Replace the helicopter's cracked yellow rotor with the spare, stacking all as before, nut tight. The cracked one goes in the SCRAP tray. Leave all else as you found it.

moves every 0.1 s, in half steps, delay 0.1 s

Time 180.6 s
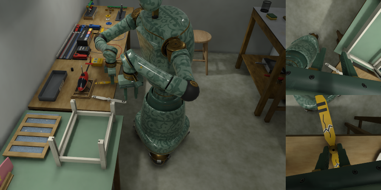C540 R458739573500600500516500401021e431695639 L491695481500600500403500477038e556666462

R500392500500498500500e471408482
R496390500502496500500e475404484
R484392495502490500500
R467400488500480500500
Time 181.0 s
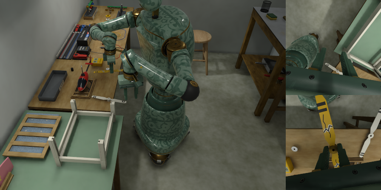C540 R457715573499600500518500402021e426675635 L491695481500600500403500477038e556666462

R437416478500466500500e496436496
R412434468500452500500e500450494
R394460461500442500500e503474486
R383484456500436502500e506496474
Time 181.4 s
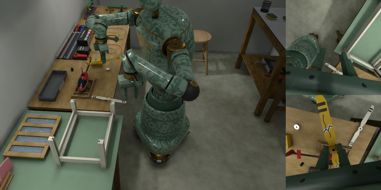C540 R442698567500600500547500412021e426664633 L491695481500600500403500477038e556666462

R377496454498434502500e509506460
R377500454498434502500e515506449
R383502456498436504500e522506435
R390502459498440504500e533502424
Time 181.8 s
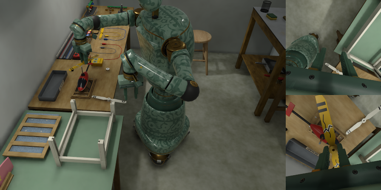C540 R414696557502600500584499445021e430664622 L491695481500600500403500477038e556666462

R416504470500454504500e535496430
R443506480500470504500e530488446
R459504485500478504500
R465502486500480502500
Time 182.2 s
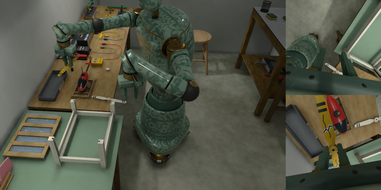C540 R398696551501600500597499474021e437660608 L491695481500600500403500477038e556666462

R471502488500484502500e559446432
R484504495500490504500e554456443
Re526482474
hold
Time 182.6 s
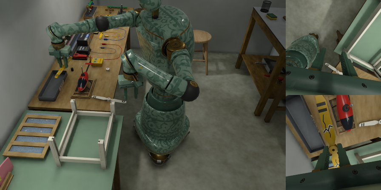C540 R393697549500600500599500484021e447652597 L491695481500600500403500477038e556666462

R500502502500500500500
R500500502
Re491504507
R500498506500520500500e470514528
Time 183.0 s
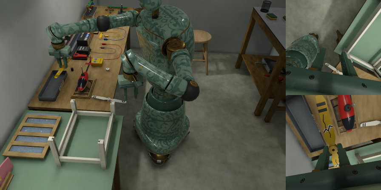C540 R392697549500600500599500484021e446652598 L491695481500600500403500477038e556666462

R497500514500550500500
R495498518500568500500
R495498520500582500500
R497498522502594500500
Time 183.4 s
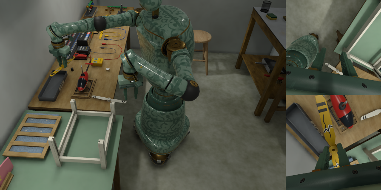C540 R391697552499600500585500447021e438656606 L491695481500600500403500477038e556666462

R494498526502598498500
R494500526500600498500e480498533
R496500524500600500500e478496535
R496498524500600500500e482494533
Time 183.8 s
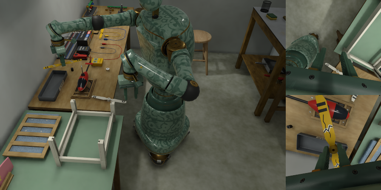C540 R390697557500600500525500403021e434657614 L491695481500600500403500477038e556666462

R495496522500600500500
R495498522500598498500
R494500524500598498500
R494498524502600500500
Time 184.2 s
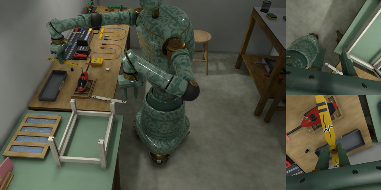C540 R389697562500600500451500413021e431655620 L491695481500600500403500477038e556666462

R496498524502600500500
R496498524500598500500
R494498524500598500500
R495498522500592498500e497478522
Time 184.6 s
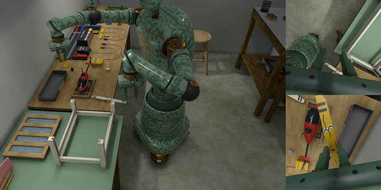C540 R388697567500600500404500471021e429653626 L491695481500600500403500477038e556666462

R497498514500558498500
R500498504500520500500
hold
hold
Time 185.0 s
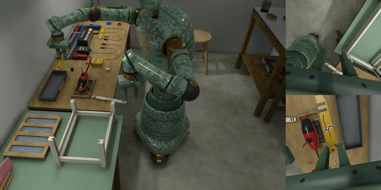C540 R387697570500600500400500507021e429650628 L491695481500600500403500477038e556666462

hold
B502499500
B505497501
B509495501
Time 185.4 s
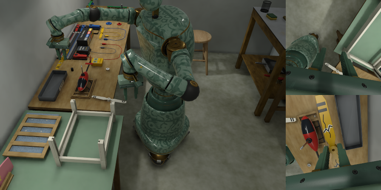C540 R386697569500600500400500506021e428650628 L490695481500600500403500477038e555666462

B513494501
B516493501
B517492502
B519491502
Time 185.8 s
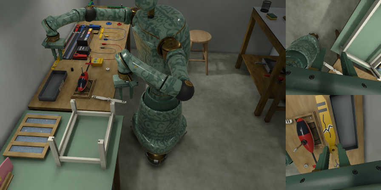C540 R379697569500600500400500506021e420650628 L483695481500600500403500476038e548666462

R502498502 B520490502
B520490502
B519491502
B517491501
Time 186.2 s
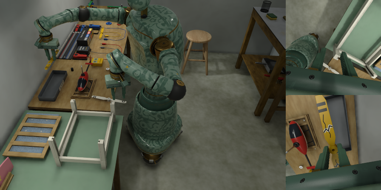C540 R369697568500600500400500505021e410650627 L474695481500600500403500476038e539666462

B515492501
B512494501
B509496501
B505498501
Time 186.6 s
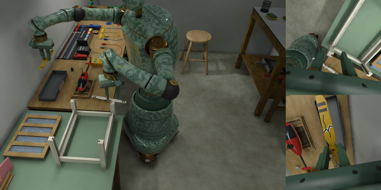C540 R363697568500600500400500505021e404650627 L468695481500600500403500476038e533666463

hold
hold
hold
hold
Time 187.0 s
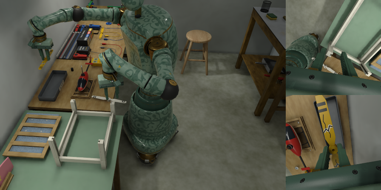C540 R363697568500600500400500505021e403650627 L468695481500600500403500476038e533666463

R500522500
R502546500
R502560500
R502562500
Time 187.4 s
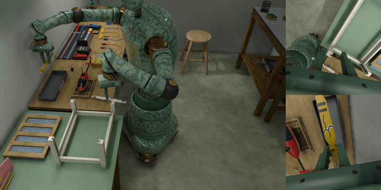C540 R363706568500600500400500505021e402655628 L468695481500600500403500476038e533666463

R502564500
R502564502
R502564502
R502564500
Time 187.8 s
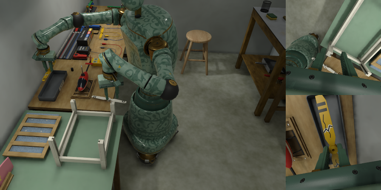C540 R363721568500600500400500505021e402663629 L468695481500600500403500476038e533666463

R502564500
R502564500500502500500
R502564500
R502562500
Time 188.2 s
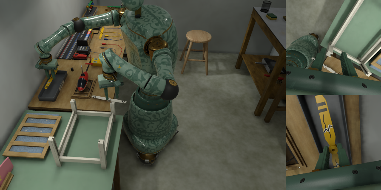C540 R363736568500600500400500505021e402672628 L468695481500600500403500476038e533666463

R502554500e504524494
R502544500e505516492
R500530500
R500518500
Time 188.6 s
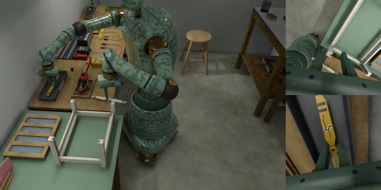C540 R363746568500600500400500505021e404676626 L468695481500600500403500476038e533666463

R500508500
hold
hold
R498500500
hold
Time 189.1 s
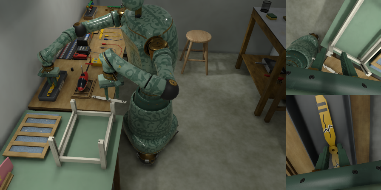C540 R363746568500600500400500505021e404677626 L468695481500600500403500476038e533666463

R500500500
hold
R500498500
hold
hold
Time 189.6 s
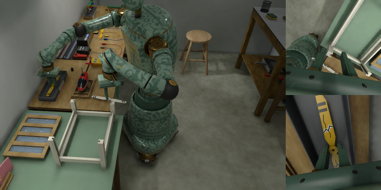C540 R363746568500600500400500505021e404677625 L468695481500600500403500476038e533666463

hold
hold
R502498500500500500513
hold
hold
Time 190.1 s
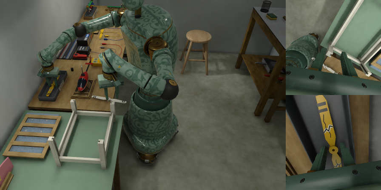C540 R363746568500600500400500505034e404677625 L468695481500600500403500476038e533666463

R500500502
R502488502
R504464502
R502440502
R502422502
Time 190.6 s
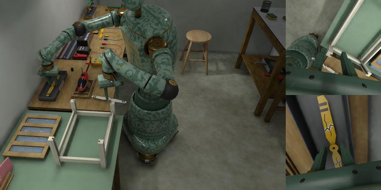C540 R363741568500600500400500505034e403673627 L468695481500600500403500476038e533666463

R502414504
R503412512
R506416525500500500504
R511420539e490448551
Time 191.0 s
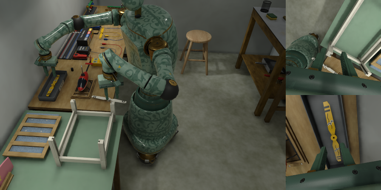C540 R364722570500600500400500505037e401663633 L468695481500600500403500476038e533666463

R517432564500498500500
R525448594
R531468617
R534488627
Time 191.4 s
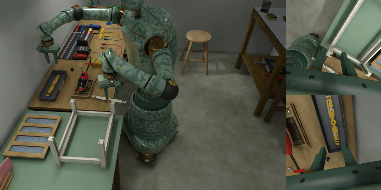C540 R368709586499600500400499505038e399655655 L468695481500600500403500476038e533666463

R536500631502498498500
R536504631
R536504631
R535504633
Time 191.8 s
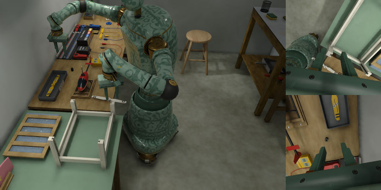C540 R376708614499600500400499504038e407656684 L468695481500600500403500476038e533666463

R535504633
R536504631502498500500
R536504631
R535504633
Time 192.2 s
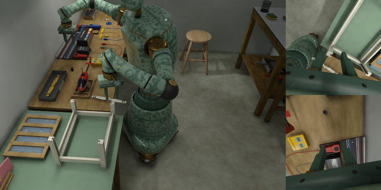C540 R384709643499600499400499503038e424660708 L468695481500600500403500476038e533666463

R537504633
R537504633502498498500
R535504633
R536504631
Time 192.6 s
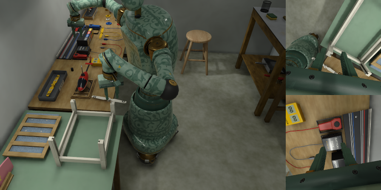C540 R392710672499600499400499502038e447665723 L468695481500600500403500476038e533666463

R538504631e598530532
R537504633e589532519
R535504633502498498500e581526513
R537504633e570526506
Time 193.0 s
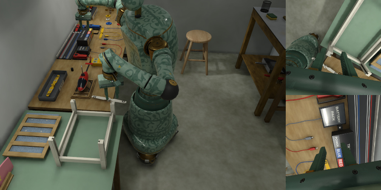C540 R400710700500600499400500502038e468671728 L468695481500600500403500476038e533666463

R538502631
R537502633
R537504633502498500500e532522499
R537504633e520518498
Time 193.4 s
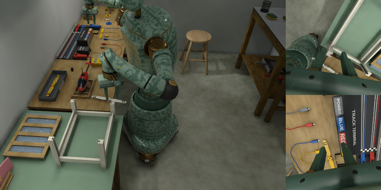C540 R408711729500600499400500501038e478676728 L468694481500600500403500476038e533666463

R537506633e510506499
R536508631e494510498
R533522615
R527548588
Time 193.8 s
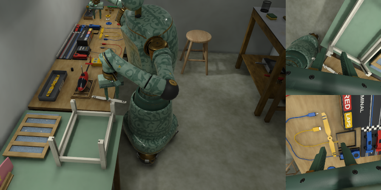C540 R416713757500600499400500500038e478679727 L468695481500600500403500476038e533666463

R519560560502500498500
R510558531e489534491
R503542512e497528492
Re500516494
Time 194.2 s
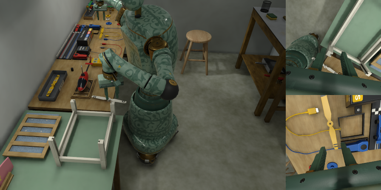C540 R419725768500600499400500500038e475686726 L468694481500600500403500476038e533666463

R502504502
hold
hold
R501512486500500500493
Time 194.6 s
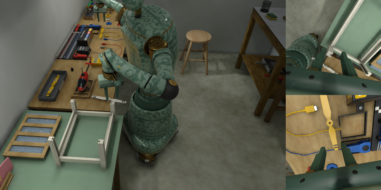C540 R419726768500600500400500500038e475687726 L468695481500600500403500476038e533666463

R500526470
R501538458
R502546452
R501550458e521534486
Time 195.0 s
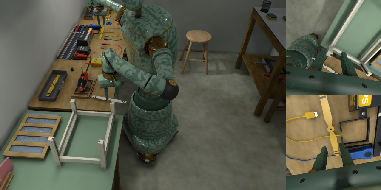C540 R419733761501600500400501500031e481691724 L468695481500600500403500476038e533666463

R500550470e513534485
R499544484e507528487
R500536494e501524488
R502528498
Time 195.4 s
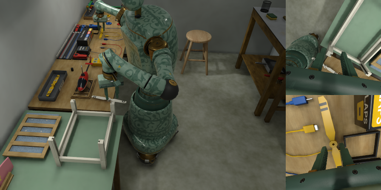C540 R419744755500600500400500499031e482698721 L468694481500600500403500476038e533666463

R502520500
hold
hold
R500498500500500500486
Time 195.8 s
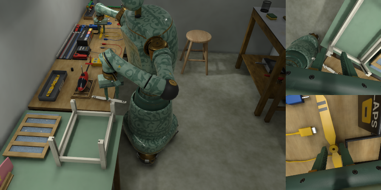C540 R419747755500600500400500499031e482699720 L468695481500600500403500476038e533666463

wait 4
R500500500500500500495
hold
hold
R502476500
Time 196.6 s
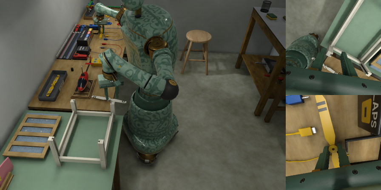C540 R419747755501600500400501499021e482699720 L468695481500600500403500476038e533666463

R502446500
R500420500e505460516
R498404496e500448520
R495398488500498500500e502440520
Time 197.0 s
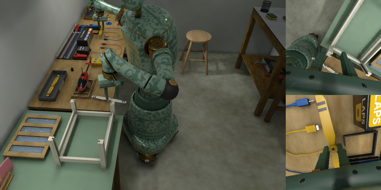C540 R419734755500600500400500500021e483690724 L468695481500600500403500476038e533666463

R494400475
R486410453500498500500
R476422430500496500500
R469444405498496500500e487450509
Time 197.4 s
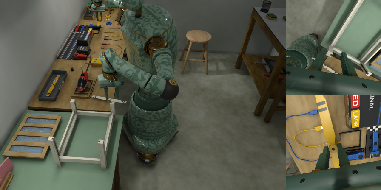C540 R417713747500600501400500498021e483675728 L468695481500600500403500476038e533666463

R465466387498496500500e482466505
R463482381498496500500e470476504
R460492378498496500500
R462494377498496500500
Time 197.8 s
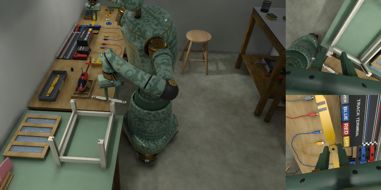C540 R408706723500600501400500495021e477669729 L468694481500600500403500476038e533666463

R466496377498494500500
R468496375498494500500e426484492
R470496373498496500500e419490487
R474496374498496502500e413492481
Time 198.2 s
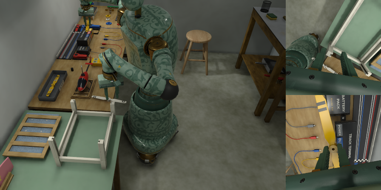C540 R401705696500600501400500491021e461664727 L468695481500600500403500476038e533666463

R478496372498494502500
R482494372498494500500
R486494370498494500500
R490494371496494502500
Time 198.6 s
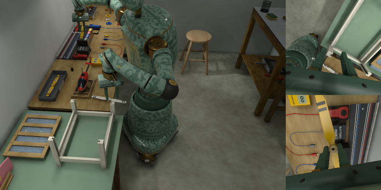C540 R396704668500600501401500487021e439662719 L468695481500600500403500476038e533666463

R494494371496494500500
R498492369498494500500
R502492370498494502500
R506494370498494502500e420480403
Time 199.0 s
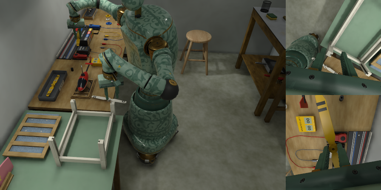C540 R395702639500600501402500482021e418661702 L468695481500600500403500476038e533666463

R510494370498492500500e428480398
R514492373498492500500
R518492373498494502500
R520492371498494502500
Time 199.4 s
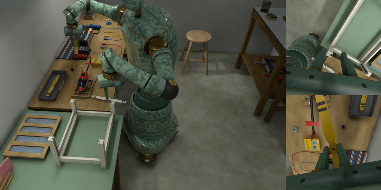C540 R398701611501600501403501477021e404657678 L468695481500600500403500476038e533666463

R524494372498492500500
R528494374498492500500
R528494378498492502500
R523494389498494502500e501496392
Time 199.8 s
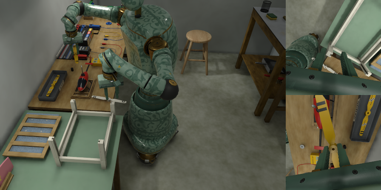C540 R403700583501600501404501471021e399654651 L468695481500600500403500476038e533666463

R519496407498496502500e505504408
R513506439498496502500e505512442
R507516466e502516470
R501512486498500500500e501510488
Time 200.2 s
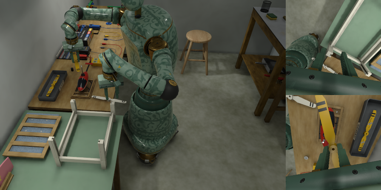C540 R407701566500600501405500468021e400656636 L468695481500600500403500476038e533666463

Re500504498
hold
hold
R516502505
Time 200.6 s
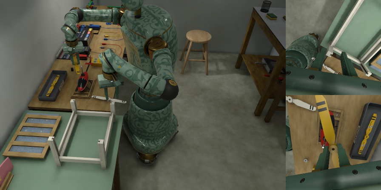C540 R407702565500600500405500468021e400656636 L468695481500600500403500476038e533666463

R531504511
R533506513
R525508510
R514510505
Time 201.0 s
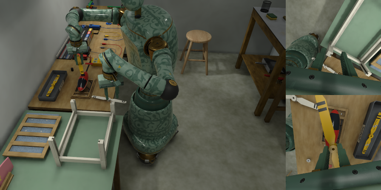C540 R413704567500600500405500468021e400656638 L468695481500600500403500476038e533666463

R506510500
R502510500
hold
hold
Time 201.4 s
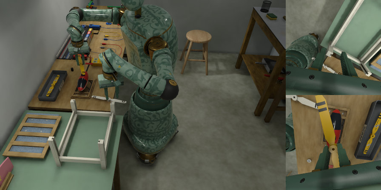C540 R413704567500600500405500468021e400656638 L468695481500600500403500476038e533666463

R502500502
R502494502
R502490500
hold
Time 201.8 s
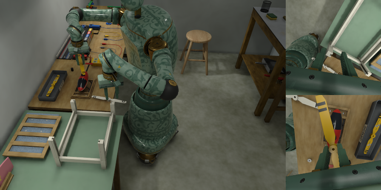C540 R414704567500600500405500468021e400656638 L468695481500600500403500476038e533666463

hold
hold
R500506502
R500512502
hold
